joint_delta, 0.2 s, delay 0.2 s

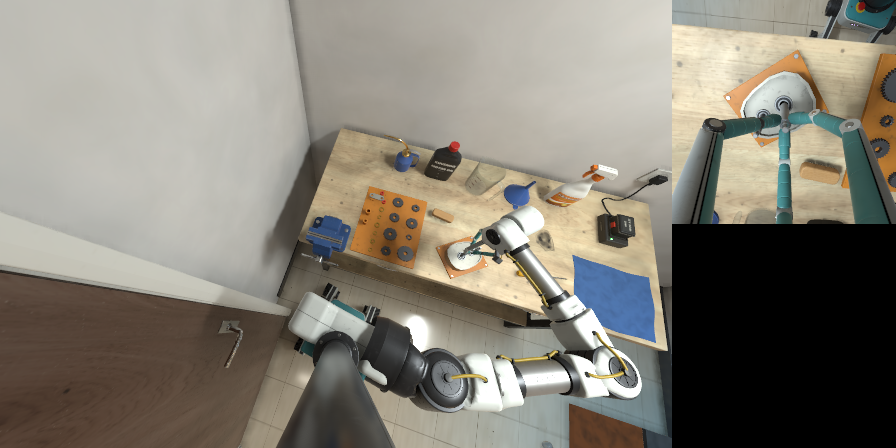R joints 76 65 -83 118 81 -88 -22, 502 -320 129, 0 0 -100, 26 97 0, 9, tips 0 -10 199, 11 6 200, -8 6 198. Torso joints 497. Base. Camera 26 15 1096, 32 17 -93, 46 -89 -1

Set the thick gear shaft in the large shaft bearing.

R493488497472510499485499t500517494i479483490m517490492 B500500500
